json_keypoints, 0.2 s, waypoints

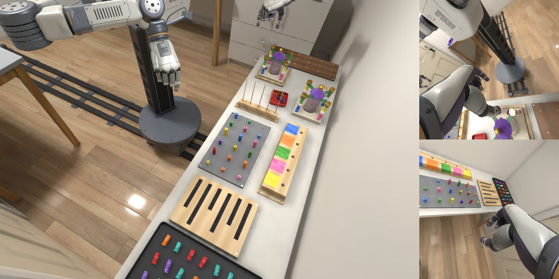R 485 -193 1010, 0 0 -100, 97 -26 0, 17, tips 15 24 125, 15 69 126, 6 43 74, -10 40 66, -22 39 60. L 393 350 1012, 0 0 -100, 72 69 0, 48, tips 14 -4 124, 15 -89 125, 7 -44 74, -10 -40 66, -21 -39 60. Base. Camera 1014 -471 1517, -44 38 -81, 61 79 4
{"right": {"points": [485.0, -194.0, 1129.8, 467.2, -188.7, 1009.8, 503.4, -198.3, 1009.8], "thumb": [15.2, 23.9, 124.7], "index": [15.2, 69.2, 125.5], "middle": [6.5, 43.5, 74.3], "ring": [-9.6, 40.5, 65.8], "little": [-21.7, 39.3, 59.8]}, "left": {"points": [392.6, 349.7, 1131.9, 417.3, 373.3, 1011.9, 368.5, 326.4, 1011.8], "thumb": [14.4, -3.8, 123.9], "index": [15.1, -89.0, 125.5], "middle": [6.6, -43.9, 74.1], "ring": [-9.8, -40.5, 65.9], "little": [-21.3, -38.6, 59.8]}, "base": [0.0, 0.0, 0.000]}

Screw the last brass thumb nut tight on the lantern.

{"done": true}
